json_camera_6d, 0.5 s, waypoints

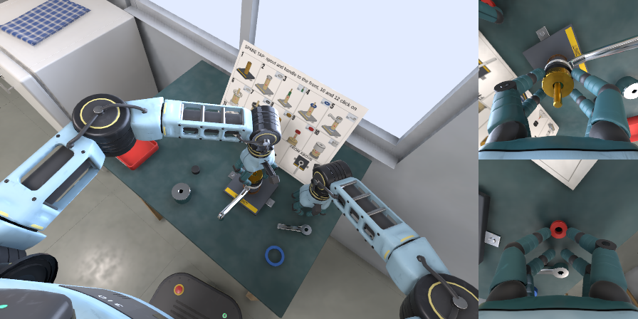R 205 149 778, -5 49 87, 99 15 -2, 21, tips 19 -18 131, 19 19 131, -19 12 129, -19 -12 129. L 43 41 721, -5 50 87, -91 34 -25, 37, tips 19 27 131, 19 -27 131, -19 -27 131, -19 27 131. Base. Camera 757, 5 -49 -87
{"right": {"position": [0.205, 0.149, 0.778], "rotation": [0.139, -0.858, 0.494, 0.989, 0.146, -0.024], "gripper": 0.021, "thumb": [0.019, -0.018, 0.131], "index": [0.019, 0.019, 0.131], "middle": [-0.019, 0.012, 0.129], "ring": [-0.019, -0.012, 0.129]}, "left": {"position": [0.043, 0.041, 0.721], "rotation": [0.421, 0.796, -0.435, -0.906, 0.344, -0.247], "gripper": 0.037, "thumb": [0.019, 0.027, 0.131], "index": [0.019, -0.027, 0.131], "middle": [-0.019, -0.027, 0.131], "ring": [-0.019, 0.027, 0.131]}, "base": [0.000, 0.000, 0.000]}

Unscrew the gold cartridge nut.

{"right": {"position": [0.205, 0.141, 0.765], "rotation": [0.150, -0.856, 0.494, 0.987, 0.156, -0.028], "gripper": 0.039, "thumb": [0.019, -0.029, 0.131], "index": [0.019, 0.031, 0.131], "middle": [-0.019, 0.025, 0.130], "ring": [-0.019, -0.025, 0.130]}, "left": {"position": [0.043, 0.041, 0.722], "rotation": [0.480, 0.775, -0.412, -0.876, 0.398, -0.273], "gripper": 0.026, "thumb": [0.019, 0.020, 0.130], "index": [0.019, -0.018, 0.129], "middle": [-0.019, -0.016, 0.129], "ring": [-0.019, 0.016, 0.129]}, "base": [0.000, 0.000, 0.000]}
